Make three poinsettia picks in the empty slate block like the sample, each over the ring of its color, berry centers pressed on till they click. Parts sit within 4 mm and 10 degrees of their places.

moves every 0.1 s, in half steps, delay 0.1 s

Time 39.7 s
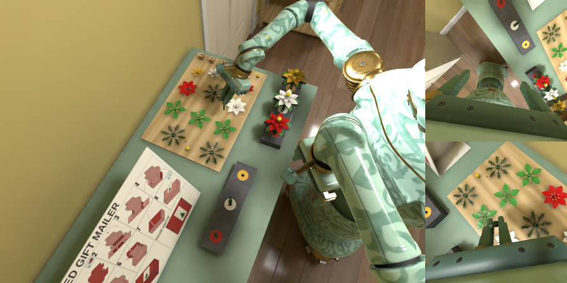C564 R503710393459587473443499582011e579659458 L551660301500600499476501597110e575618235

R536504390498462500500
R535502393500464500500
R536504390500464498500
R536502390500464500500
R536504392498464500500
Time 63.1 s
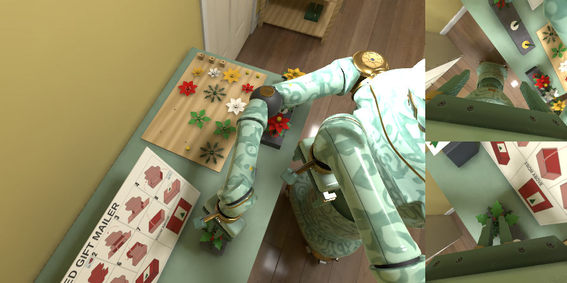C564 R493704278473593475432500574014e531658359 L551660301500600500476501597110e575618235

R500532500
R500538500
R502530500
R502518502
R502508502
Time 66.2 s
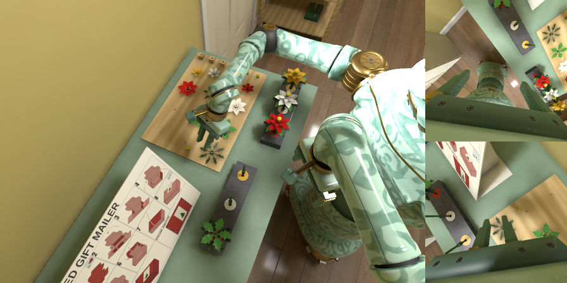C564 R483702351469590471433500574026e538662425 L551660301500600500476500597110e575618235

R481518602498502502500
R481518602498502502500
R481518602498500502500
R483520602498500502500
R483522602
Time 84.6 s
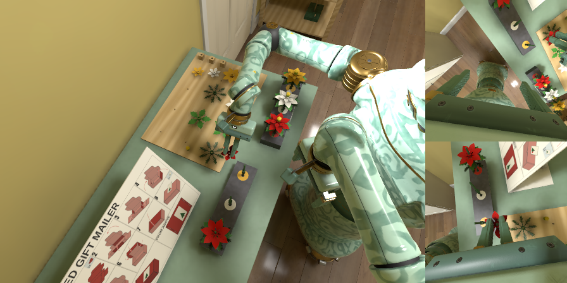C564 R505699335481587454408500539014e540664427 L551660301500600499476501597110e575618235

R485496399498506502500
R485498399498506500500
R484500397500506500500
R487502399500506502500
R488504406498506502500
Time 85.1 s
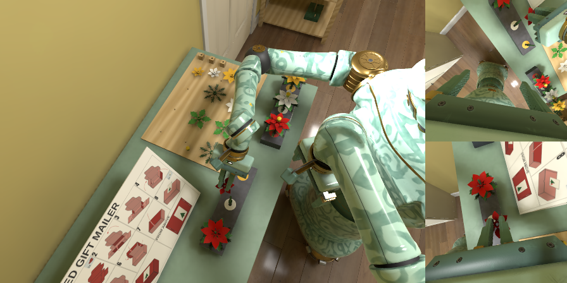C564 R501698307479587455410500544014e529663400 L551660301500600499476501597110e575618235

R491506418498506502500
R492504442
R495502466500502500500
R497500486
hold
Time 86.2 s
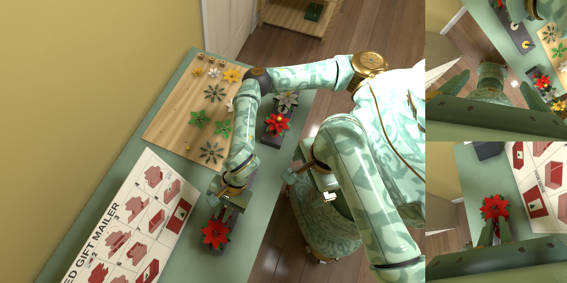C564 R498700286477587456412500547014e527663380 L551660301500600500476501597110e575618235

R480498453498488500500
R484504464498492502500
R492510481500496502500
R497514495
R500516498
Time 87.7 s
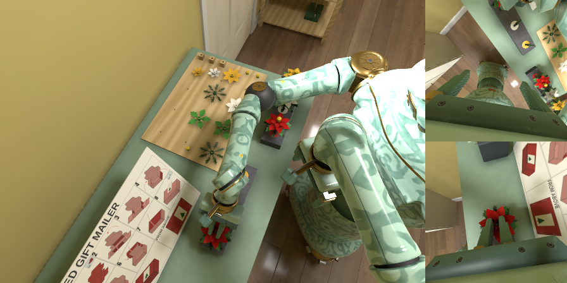C564 R493707277480587455408500540014e528666370 L551660301500600500476501597110e575618235

hold
hold
R503494504
R504482509
R508462519
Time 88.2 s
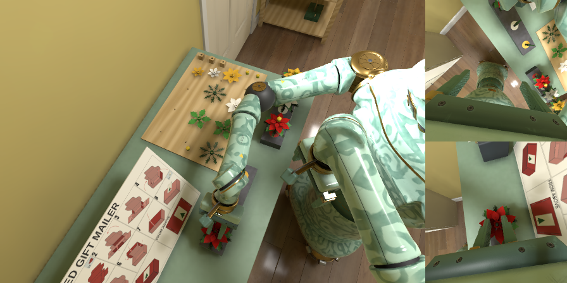C564 R493707277480587455408500540024e528666370 L551660301501600500476501597110e575618235

R514442530
R510440549
R499450572502498498500
R484472589504498497500
R474494598504498497500
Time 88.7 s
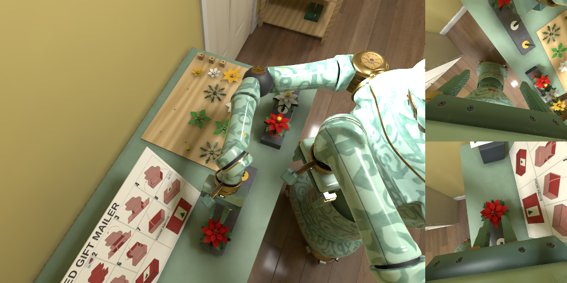C564 R495695288480587455408500540024e527659381 L551660301500600500476500597110e575618235

R468512601505498497500
R468520599505496497500
R467526597505498497500
R469530596504498499500
R469534594504498499500
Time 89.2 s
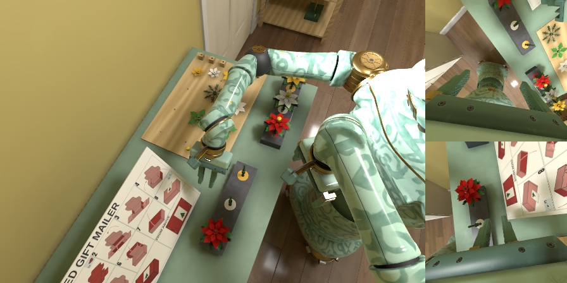C564 R486697315483589458407500538024e529660401 L551660301500600500476500597110e575618235

R468538593505498497500
R470542590505498497500
R470544590506498499500
R472548588
R473552585504498499500
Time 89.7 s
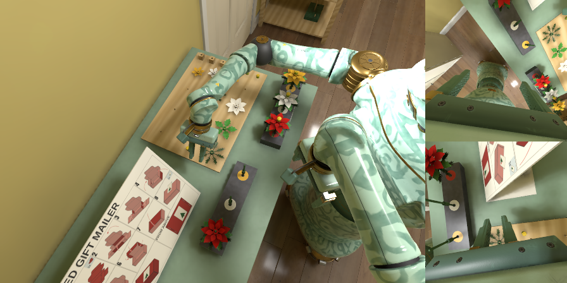C564 R477708340485591461407500536024e533664415 L551660301500600500476500597110e575618235

R474552581505498497500
R477548574
R480540559504500499500
R488526539
R494512520
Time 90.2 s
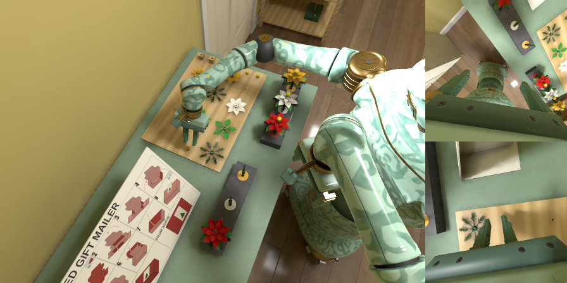C564 R470722360487592464406500534024e537669421 L551660301500600500476501597110e575618235

R498504509
hold
R502498500
hold
R499502496
R496512493
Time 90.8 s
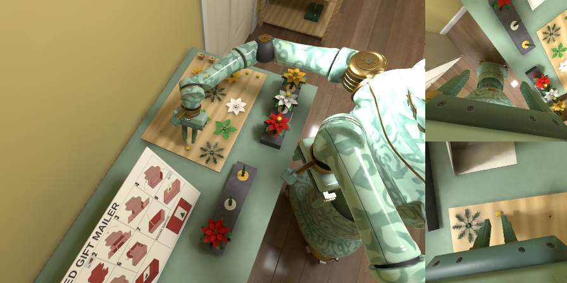C564 R469724363487593465406500535024e537669422 L551660301500600500476501597110e575618235

R493524487
R488534482
R488536484
R494526491
R499520496
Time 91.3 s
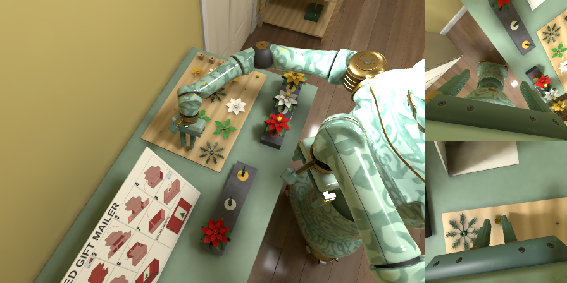C564 R467731360487593465406500534024e535673417 L551660301500600500476501597110e575618235

R502516498
R500512500
hold
hold
R502498500500500500487
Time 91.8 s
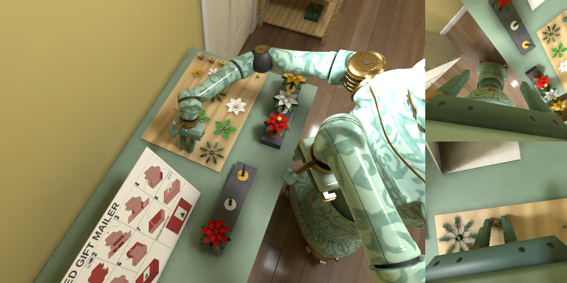C564 R467735359487593465406500535024e535675415 L551660301500600500476501597110e575618235

hold
hold
hold
R500496502500500500493
R500488502500500500493
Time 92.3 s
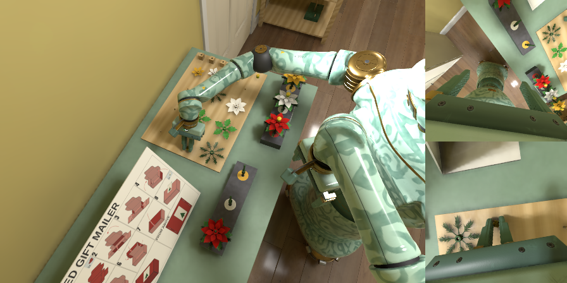C564 R467735359487593465406500535015e535675415 L551660301500600500476501597110e575618235

R502474500500500500493
R505458493
R507444484
R518440457500502500500
R528438431500506500500
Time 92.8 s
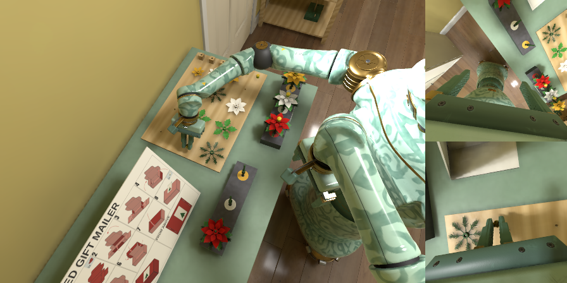C564 R467727358487593465406500535014e535671416 L551660301501600500476501597110e575618235

R535444415500508500500
R538450410500508500500
R539454406500506500500
R537458406500506500500
R539462404500508500500
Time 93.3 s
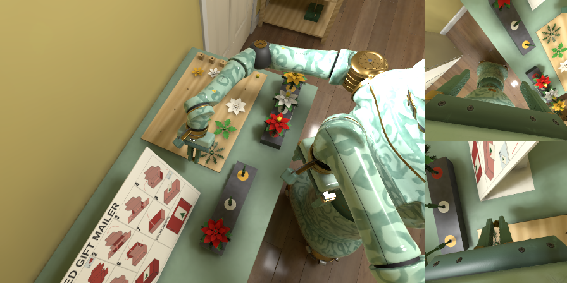C564 R476712336485593466409500541014e531665409 L551660301501600500476501597110e575618235

R541464403498508500500
R541468403498508500500
R541472403500508500500
R542478401500506500500
R542482401500506500500
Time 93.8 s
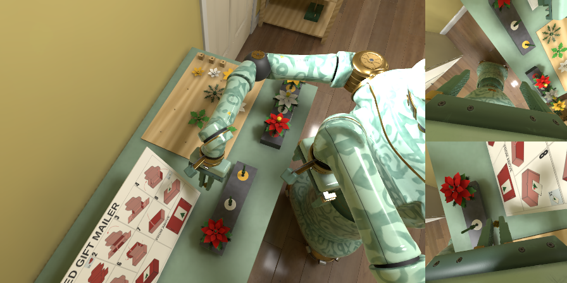C564 R487703310482593467412500547014e527660393 L551660301501600499476501597110e575618235

R539488406498508502500
R535490415498508502500
R528492437
R517496464500502500500
R507498484
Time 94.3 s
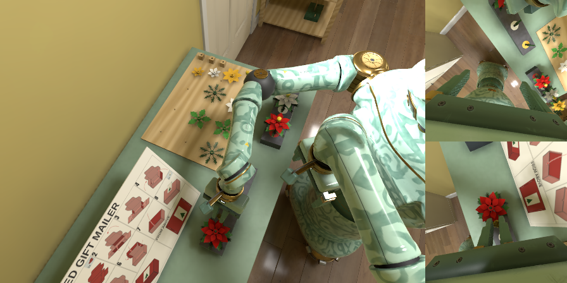C564 R497700286480593468415500553014e528657373 L551660301500600500476501597110e575618235

hold
R502498500
hold
hold
R496500493
R488502484
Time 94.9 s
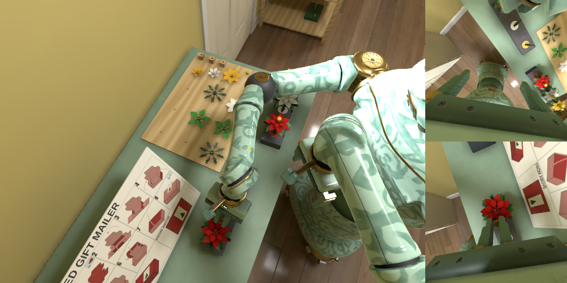C564 R498700284480593468415500553014e528657371 L551660301500600500476501597110e575618235

R484504475
R482506473
R488508480
R496512491
R500514498
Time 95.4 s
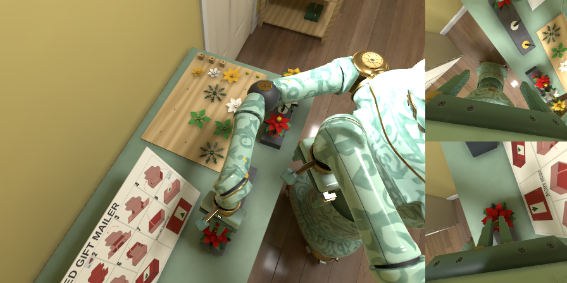C564 R494702278480593468415500553014e529657363 L551660301500600500476501597110e575618235

R500514500
R500512498
R499510496
R499512496
R500516498
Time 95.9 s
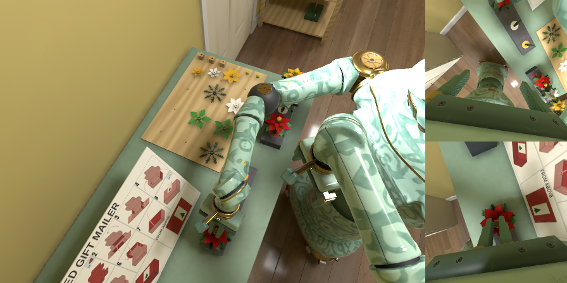C564 R493705278480593468415500553014e530659363 L551660301500600500476501597110e575618235

R500520500
R500524500
hold
hold
R498524502
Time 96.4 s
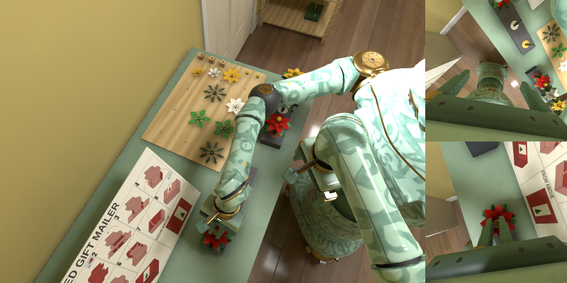C564 R494706277479592467415500553014e530660362 L551660301500600500476501597110e575618235

R498522502
R500518502
R500512502
R500504502
R500498502
R502492502
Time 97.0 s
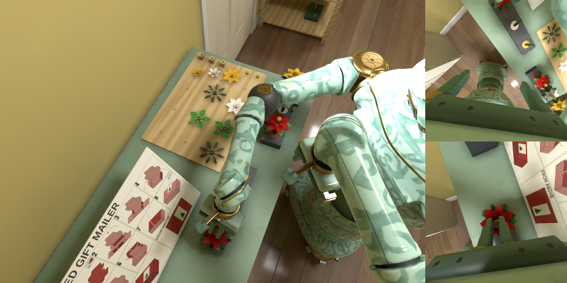C564 R493705277480592468415500553014e530660363 L551660301500600500476501597110e575618235

R502490502
R502490502
hold
hold
hold
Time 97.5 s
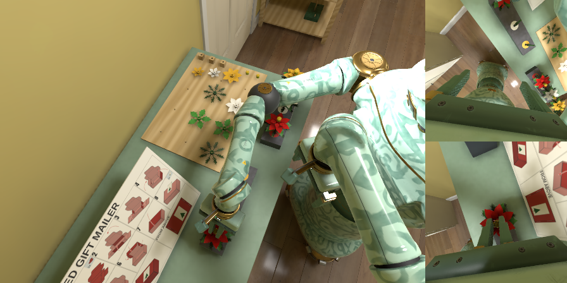C564 R494704278480593468415500553014e530659362 L551660301500600500476501597110e575618235

R500502500500502500509
R500504500
R500506500500500500509
R500506500500500500509
R500504502500500500509
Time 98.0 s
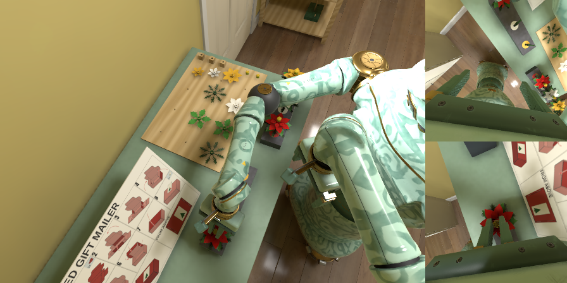C564 R493705277480593468415500553015e530659362 L551660301500600500476501597110e575618235

R502500502500500500510
hold
hold
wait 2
R500498500500500500497
R500498500500500500496
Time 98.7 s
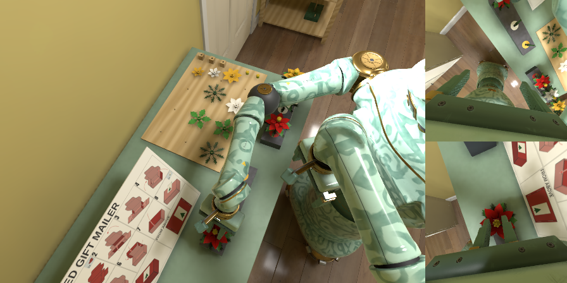C564 R493705278480593468416500554025e530659362 L551660301500600500476501597110e575618235

hold
R502500500500500500497
hold
hold
hold
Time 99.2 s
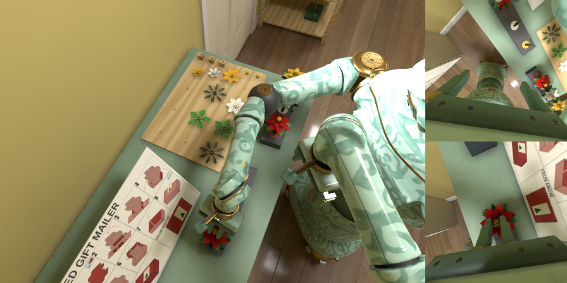C564 R493705277480593468415500553018e530659362 L551660301500600500476501597110e575618235

R500498502500500500507
hold
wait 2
R502492502
R505480505
R509460514
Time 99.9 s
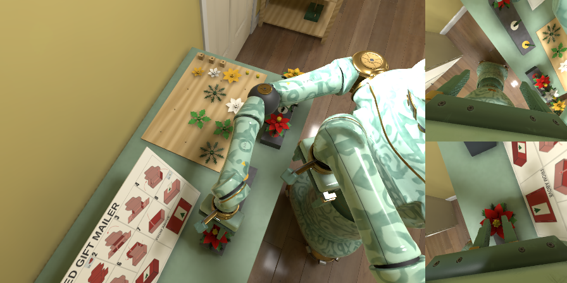C564 R493705278480593468415500553025e530659362 L551660301500600500476501597110e575618235

R516436525
R514436548500498500500e490474551
R506458576498494500500
R494484599498490500500
R492498608498490500500
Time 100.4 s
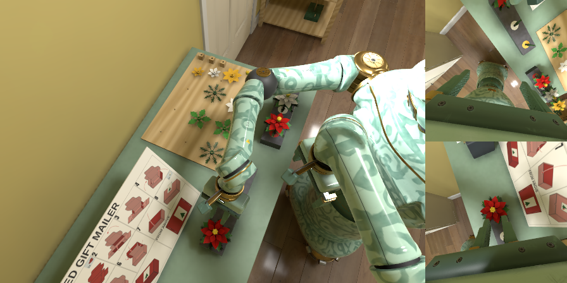C564 R496693286480592468415500553025e527653374 L551660301500600500476500597110e575619235

R494504608498490500500
R494508608498490500500
R493512610498490500500
R495512609498490500500
R496512609498490500500
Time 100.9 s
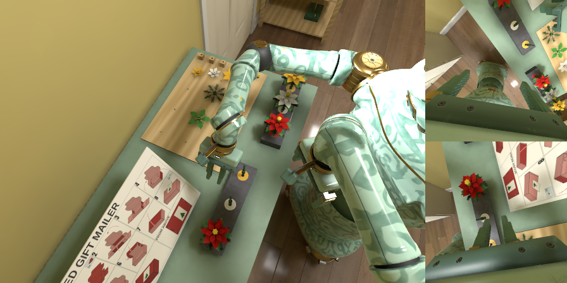C564 R493693317482591463410500544025e529657403 L551660301500600500476500597110e575619235

R498516607498490500500
R496518607498490500500
R498518607500490500500
R500518606500490500500
R500522604498490500500
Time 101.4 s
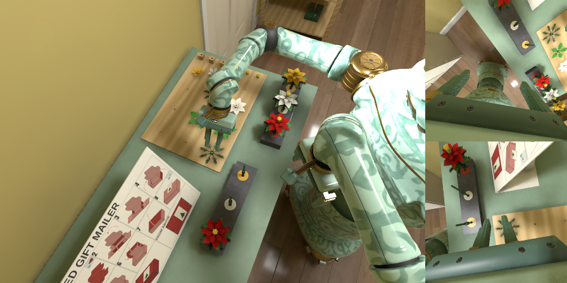C564 R492697346484590460406500535025e540660428 L551660301500600500476500597110e575619235

R500524604498490500500
R502524604498490500500
R502524604498490500500
R503528604498490500500
R503530604498492500500
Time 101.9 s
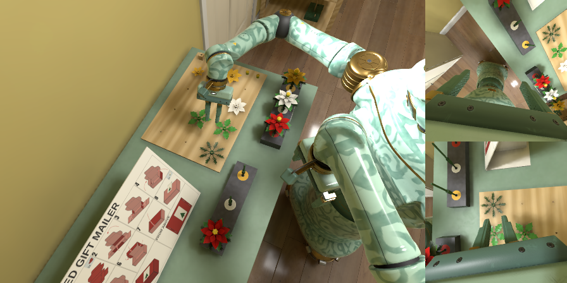C564 R492704375488589456404500526025e554662444 L551660301500600500476500597110e575619235

R503530604498492500500
R505530601498490500500
R505532601498490500500
R505536601498492500500
R507536601498492500500
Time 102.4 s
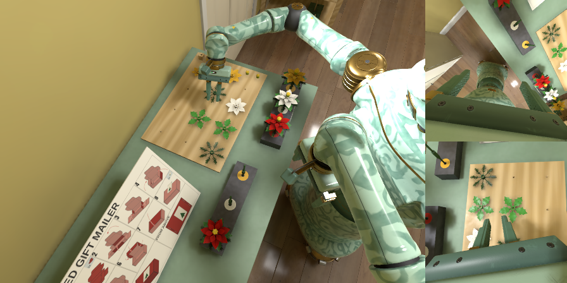C564 R492712403491588453402500518025e565663452 L551660301500600500476500597110e575618235

R508534594498490500500
R506534589498492500500
R507528570500494500500
R504518548500496500500
R503510526500496500500
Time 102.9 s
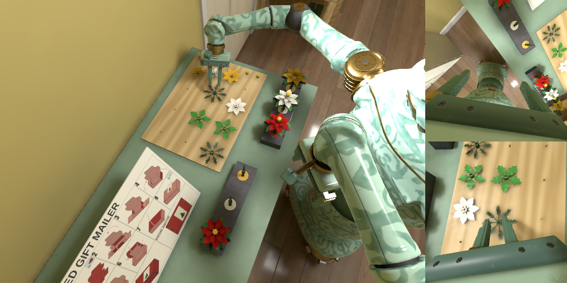C564 R493722427495587450401500511025e568664453 L551660301500600500476501597110e575618235

hold
hold
hold
R500498500
R500500500
R501508494
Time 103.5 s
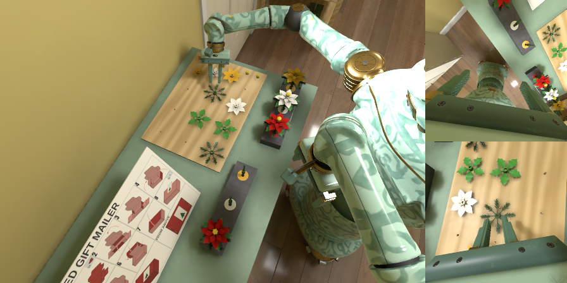C564 R494723431496587450400500509025e567665453 L551660301500600500476501597110e575618235

R499518486
R497530476
R497538474
R498532480
R500522490
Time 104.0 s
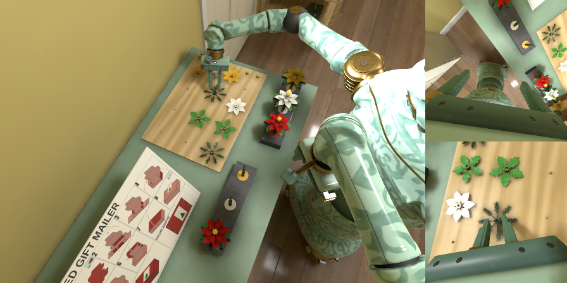C564 R493729426496587450400500509025e566667452 L551660301500600500476501597110e575618235

R501518496
R502516500
R500510500
hold
hold
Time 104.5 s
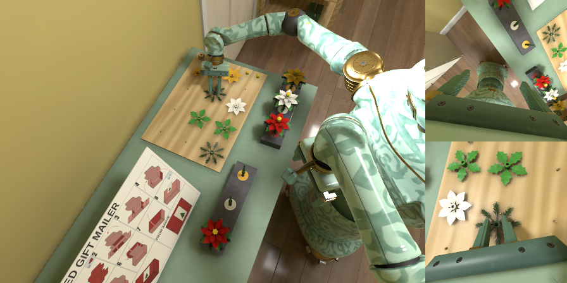C564 R493734425495586450400500509025e565668451 L551660301500600500476500597110e575618235

R500504500502500500496
hold
R502502500500500500496
hold
R502500500500500500496
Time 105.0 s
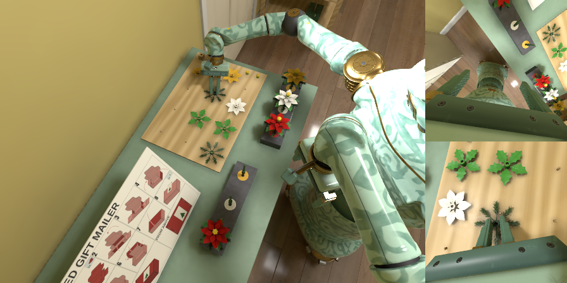C564 R493734425495587451400500509017e565668451 L551660301500600500476501597110e575619235

hold
R500500500500500500496
R500490500
R500478498
R499462494
